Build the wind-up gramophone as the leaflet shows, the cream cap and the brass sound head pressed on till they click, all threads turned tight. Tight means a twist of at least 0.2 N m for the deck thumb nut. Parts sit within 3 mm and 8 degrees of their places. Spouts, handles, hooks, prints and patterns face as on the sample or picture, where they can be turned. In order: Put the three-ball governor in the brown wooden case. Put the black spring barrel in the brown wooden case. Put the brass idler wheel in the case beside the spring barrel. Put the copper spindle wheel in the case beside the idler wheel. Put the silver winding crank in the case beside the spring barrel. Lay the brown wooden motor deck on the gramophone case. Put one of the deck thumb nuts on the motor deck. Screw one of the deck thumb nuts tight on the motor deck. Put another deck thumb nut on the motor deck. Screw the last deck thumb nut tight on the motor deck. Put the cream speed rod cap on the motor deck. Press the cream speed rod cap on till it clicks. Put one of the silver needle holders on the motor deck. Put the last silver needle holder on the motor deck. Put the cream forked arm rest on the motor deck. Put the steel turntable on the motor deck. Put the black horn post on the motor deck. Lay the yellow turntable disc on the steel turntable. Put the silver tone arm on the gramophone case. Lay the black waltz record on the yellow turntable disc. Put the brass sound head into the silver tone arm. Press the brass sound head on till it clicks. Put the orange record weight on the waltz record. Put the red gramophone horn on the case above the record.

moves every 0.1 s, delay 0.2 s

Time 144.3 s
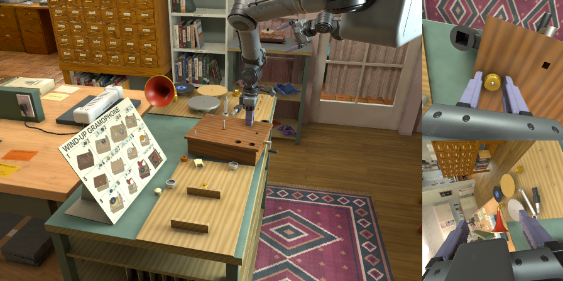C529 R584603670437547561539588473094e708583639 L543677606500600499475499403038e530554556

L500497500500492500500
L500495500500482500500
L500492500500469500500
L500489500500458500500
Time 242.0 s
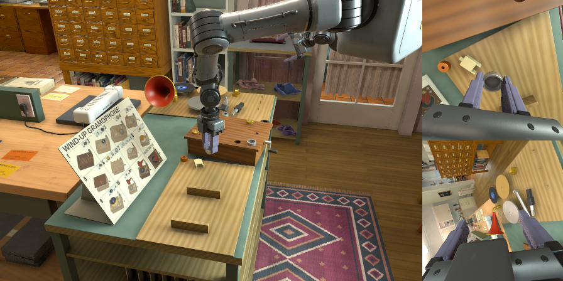C529 R584615670437547561539588473094e708594639 L502673546500600500563500422034e501554490

L533489524500521500500
L534491525500522500500
L534493525500522500500
L527495520500517500500
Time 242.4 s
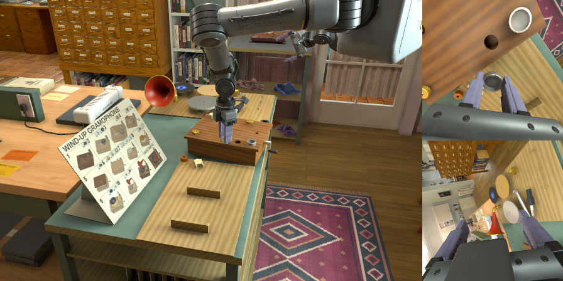C529 R583615670437547561539588473094e708594639 L517669557500600500534500406034e500552500

L518497513500511500500
L508499506500506500500
hold
L500500500
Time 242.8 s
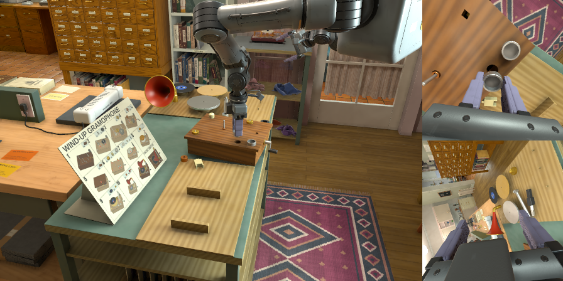C529 R584615670437547561539588473094e708594639 L527667564500600500512500401034e502552511

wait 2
L500503500
L500507500
L500512500
L500516500
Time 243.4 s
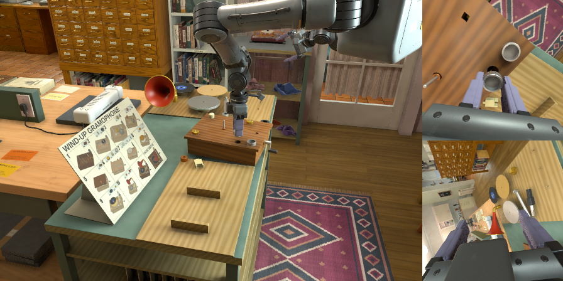C529 R583615670437547561539588473094e708594639 L527667565500600500511500401034e502552512

L500515499
L500511499500499499500
L500508500
L500506500500500500500
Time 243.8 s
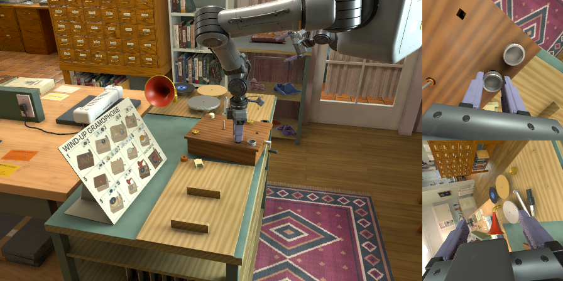C529 R584615670437547561539588473094e708594639 L527673565500600500511500401034e503556513

L500504500
L500503500
hold
hold
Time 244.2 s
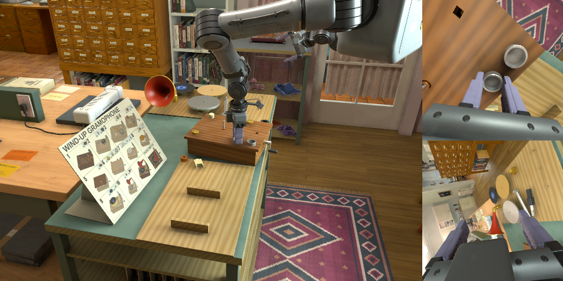C529 R583615670437547561539588473094e708594639 L527676564500600500512500401034e503557514

L500503500500500500513
hold
hold
hold
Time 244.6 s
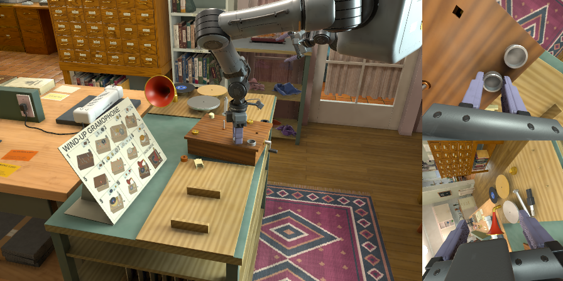C529 R583615670437547561539588473094e708594639 L527676564500600499512499401034e503557514

hold
hold
L500497500
L501493500
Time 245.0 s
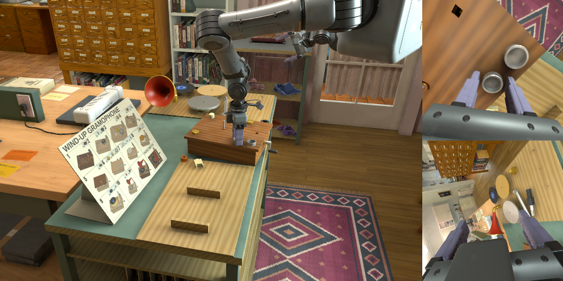C529 R584615670437547561539588473094e708594639 L527677564500600499512499401047e503558515

L499488500501499499500
L497482499501497498500
L494482496501491496500
L490487493501484493500
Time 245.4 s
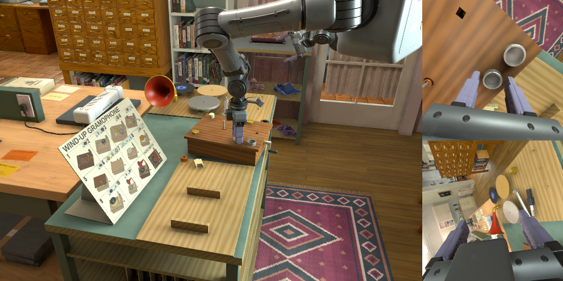C529 R584615670437547561539588473094e708594639 L527673564501600500513500401047e503556513

L487494491502479490500
L484501491504476489500
L483504491506474489500
L482506490506474490500
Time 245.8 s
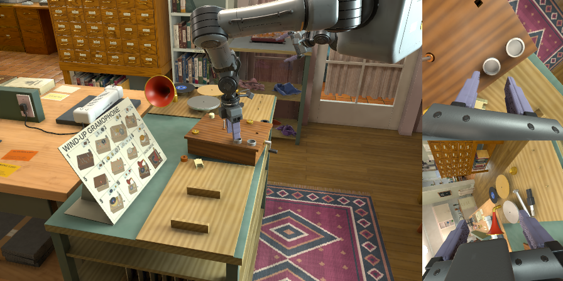C529 R583615670437547561539588473094e708594639 L522668561512599505538500407047e501553503

L482506491507474490500
L481507492509474491500
L481509492510474492500
L480511492510474493500
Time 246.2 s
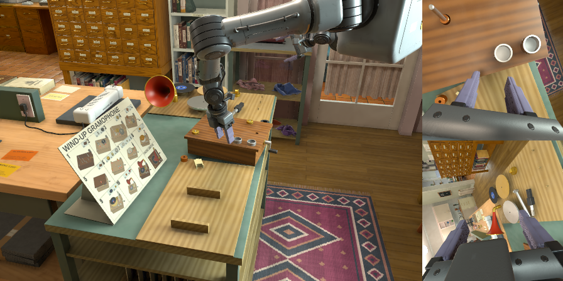C529 R584615670437547561539588473094e708594639 L515670557522595522571499430047e502557486

L480512492511474494500
L479514492512474495500
L478516492512474497500e510510479
L477516492512474498500
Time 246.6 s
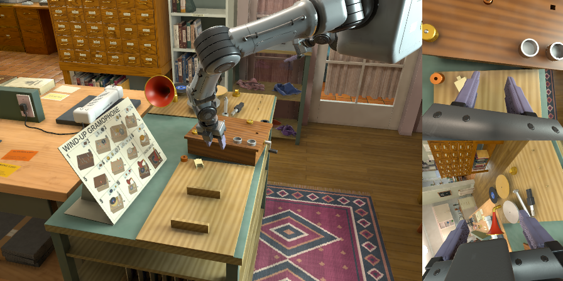C529 R583615670437547561539588473094e708594639 L506675554518587545593500463047e506561472

L478516492512474499500
L478516491512475500500
L481513492510479501500
L487509495507485501500
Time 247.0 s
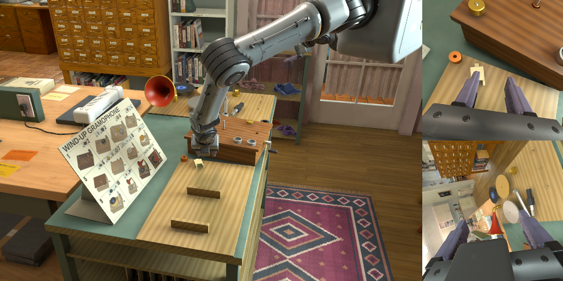C529 R583615670437547561539588473094e708594639 L496682550500577563600500501047e510566464

L493505498505491501500
hold
hold
L500500501500500500500
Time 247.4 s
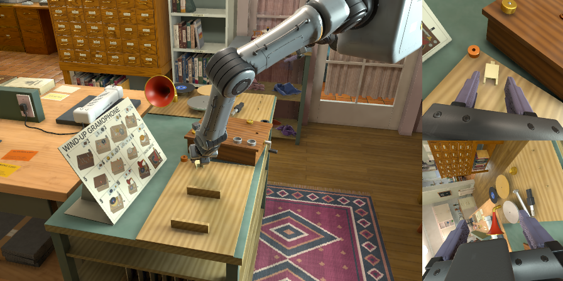C529 R584615670437547561539588473094e708594639 L491686548486571569598500521047e513571462

hold
L500502502
L500505505
L499509509
L497514513500499500500
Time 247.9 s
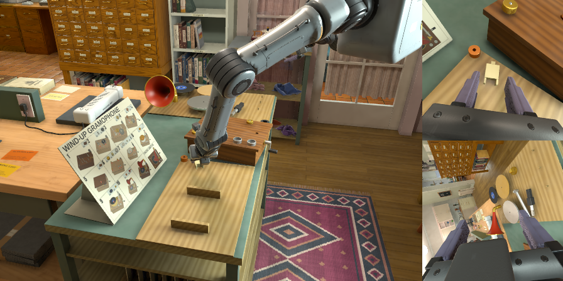C529 R584615670437547561539588473094e708594639 L490686548485571569598500521047e513572462

L496515514
L497513513
L498509509
L499506506
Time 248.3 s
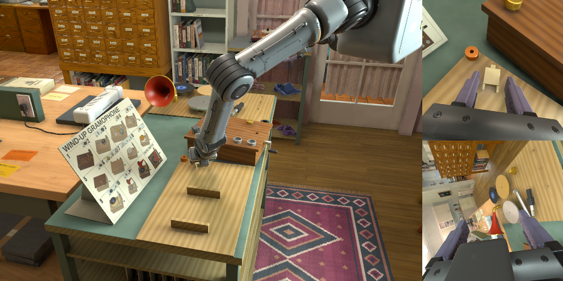C529 R584615670437547561539588473094e708594639 L489691553485571569598499521047e513577468

L499503503
hold
hold
L500500499500500500460
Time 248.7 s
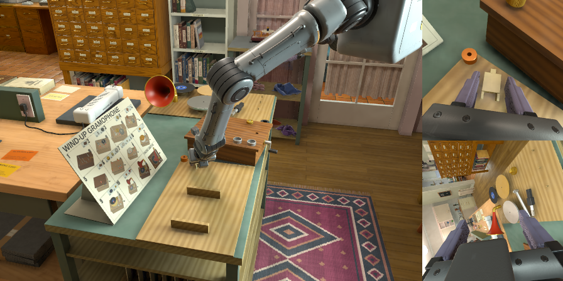C529 R584615670437547561539588473094e708594639 L489694556485571569598500522047e514580471

L500500500500500500460
L500500500500500500460
hold
L500500500500500500466
hold
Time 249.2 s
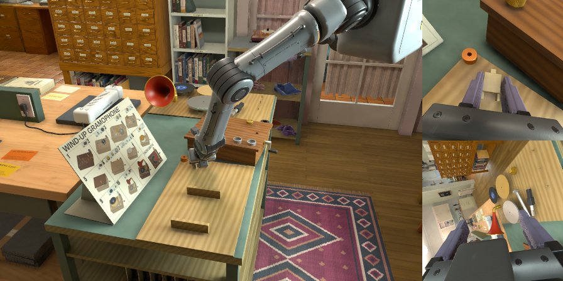C529 R584615670437547561539588473094e708594639 L489694556485571569598500522031e514580471

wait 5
L500496500
L500490500499499500500
L501480500498497500500
L503471501497494499500
L507464503493488497500
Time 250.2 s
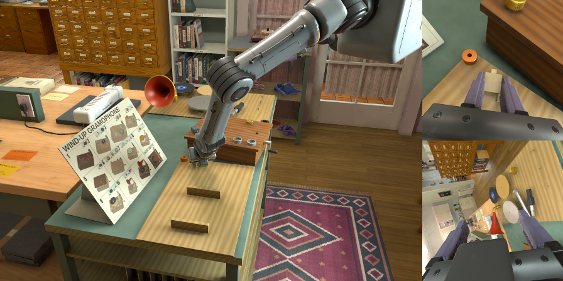C529 R584615670437547561539588473094e708594639 L489692556485571569597500522030e513579470

L512460505489482495500
L516463506487478494500e493479498
L519470505486475492500e491487511
L520480505486473490500
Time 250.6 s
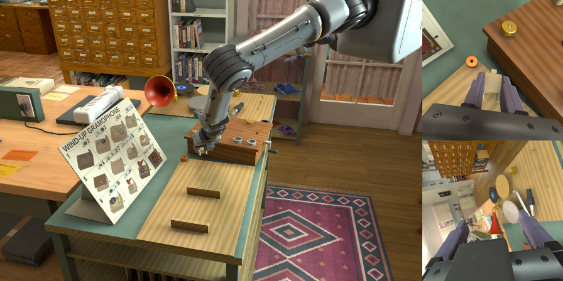C529 R583615670437547561539588473094e708594639 L492677557476578557592499539030e511569464

L521488505486473489500
L522493506487473488500
L522494506489472487500
L523495506490472486500
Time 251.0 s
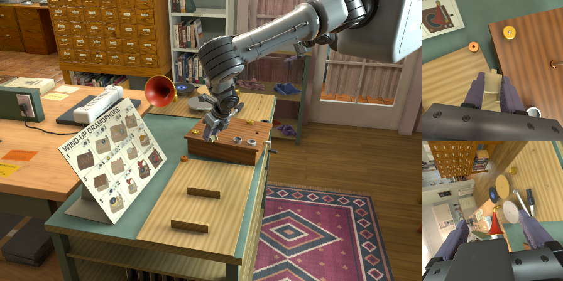C529 R584615670437547561539588473094e708594639 L501668559472591530570498571030e507566472

L524495507491472485500
L525495508493472484500e499504534
L526495508495472483500e497494528
L526495509497472482500e495488520
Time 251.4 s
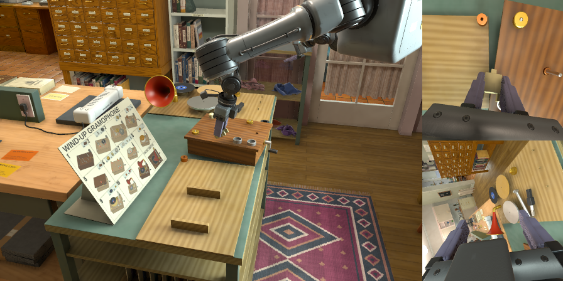C529 R584615670437547562539588473094e708594639 L510665562484598507536499593030e506571490

L526494510499472482500e498494510
L526494511501473483500e501503498
L526496511503473483500e503508490
L525499512505473484500e504511483
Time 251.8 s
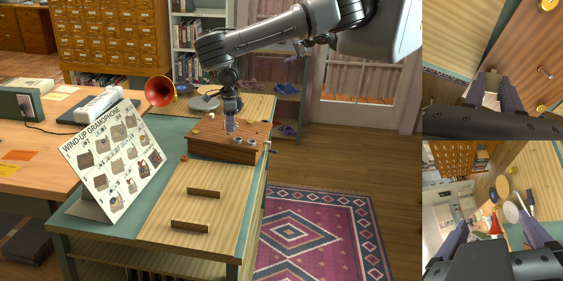C529 R583615670437547561539588473094e708594639 L522663566508600501493499600030e504568498

L524500513506473484500e507516477
L523502514508473485500
L522504514510473486500
L521505515512473487500
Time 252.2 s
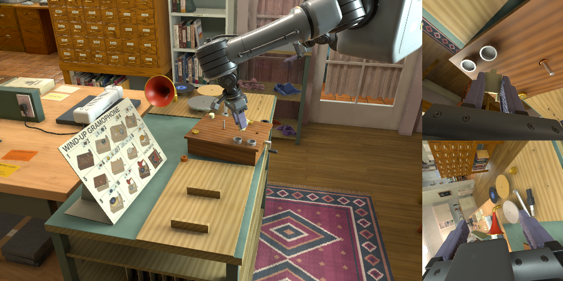C529 R583615670437547561539588473094e708594639 L533662571529594515454500589030e506573491

L521505515513473488500
L520506515513474490500
L518508513513475492500
L513508510511481495500
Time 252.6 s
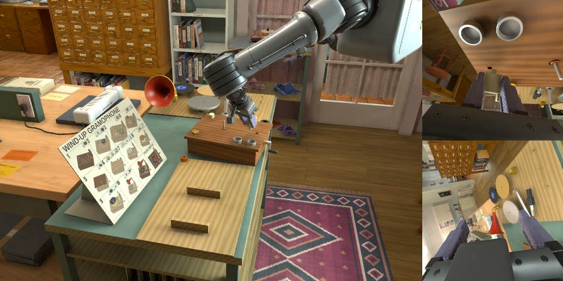C529 R583615670437547561539588473094e708594639 L542664578535583544422500563030e512580478

L508506506507487497500
L502503503504493499500
hold
hold
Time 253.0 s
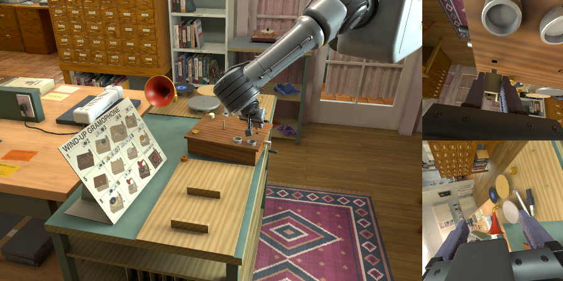C529 R584615670437547561539588473094e708594639 L548667582527572564407501538030e518586469

hold
L501503500
L501507500
L501509500
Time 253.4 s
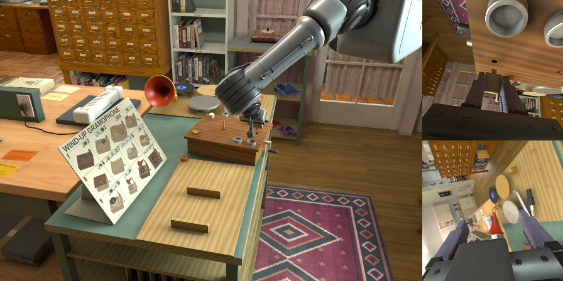C529 R584615670437547561539588473094e708594639 L548667582525571566407500536030e519587468

L500510500499501500500
L500509500
L500507500500500500500
L501505500
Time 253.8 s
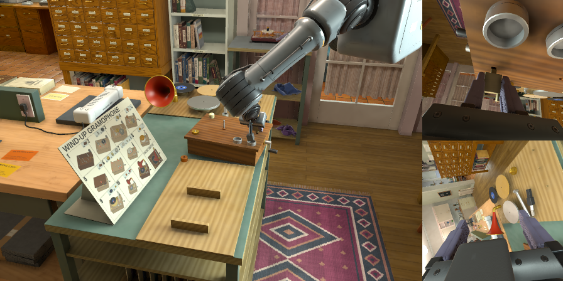C529 R584615670437547561539588473094e708594639 L548671582526571565407500537030e519588470

L501506500
hold
hold
hold
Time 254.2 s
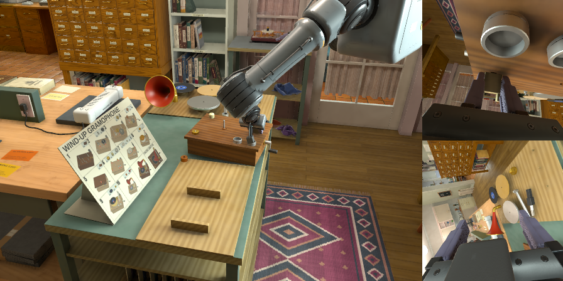C529 R584615670437547561539588473094e708594639 L548673582526571565407500536030e520589470

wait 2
L500501501
L500502501
L500502501
L501502501
hold
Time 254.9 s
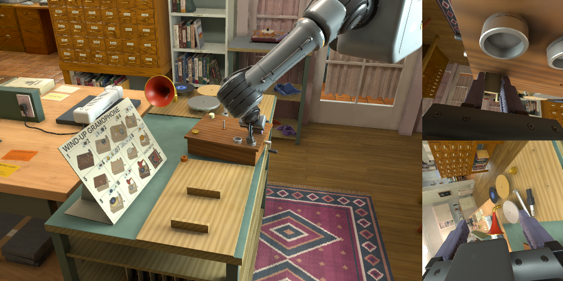C529 R583615670437547561539588473094e708594639 L548674582526571565407500536030e520590470

hold
L500501500
L500502500500500500513
hold
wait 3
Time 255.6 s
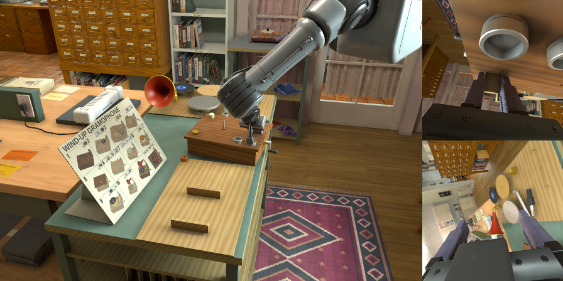C529 R583615670437547561539588473094e708594639 L548674582526571565407500536030e520590470

hold
L499499500
L498496497
L497493494
L494487489500500501500
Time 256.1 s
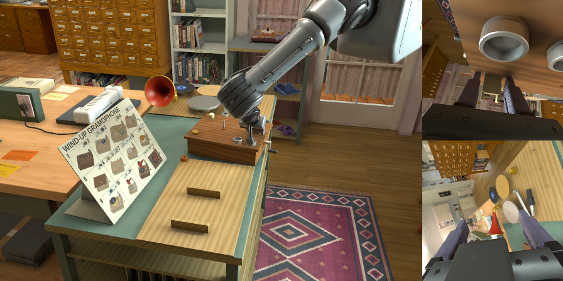C529 R584615670437547561539588473094e708594639 L548674582526571565407500536043e520590470

L490481486500500503500e493481486
L482475488500500509500
L474470493499499516500
L468466497499499522500
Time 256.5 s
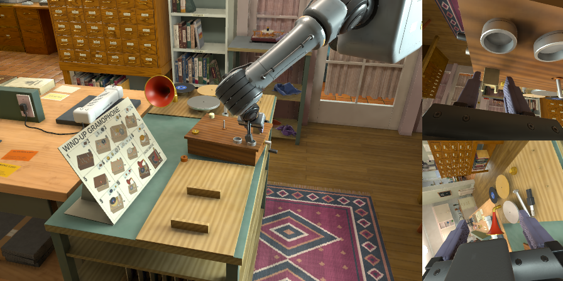C529 R584615670437547561539588473094e708594639 L546669578524572565407498536043e519585466

L464463499499499526500
L462462500499499528500
L462462500499499528500
L462462501499499527500
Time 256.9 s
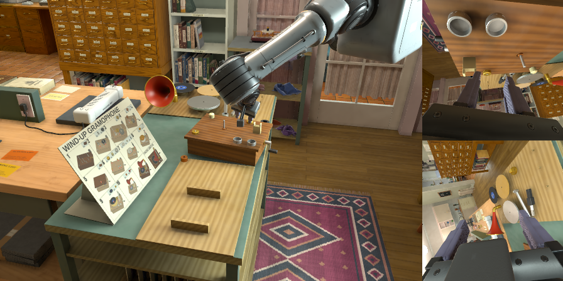C529 R584615670437547561539588473094e708594639 L532654576500576564411470535043e516575460

L462461500498499528500
L462461500498499528500
L463461500499498527500
L465461501499499527500
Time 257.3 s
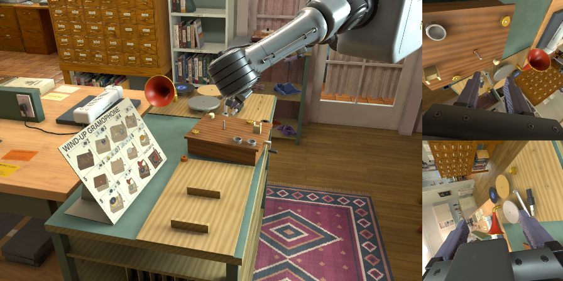C529 R583615670437547561539588473094e708594639 L515637576467571562431437536043e514570458

L467463500498499525500e498496501
L474471499499499519500
L483481500500499513500
L492492500500499507500
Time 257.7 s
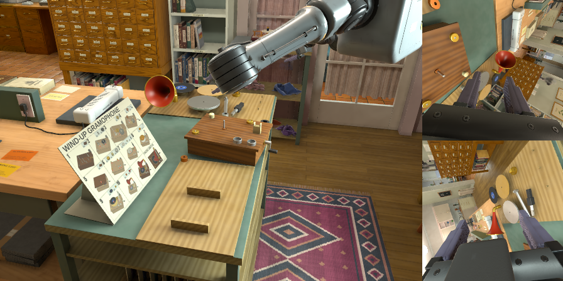C529 R584615670437547561539588473094e708594639 L500620576441554560460416537043e514568457

hold
hold
hold
B501500500
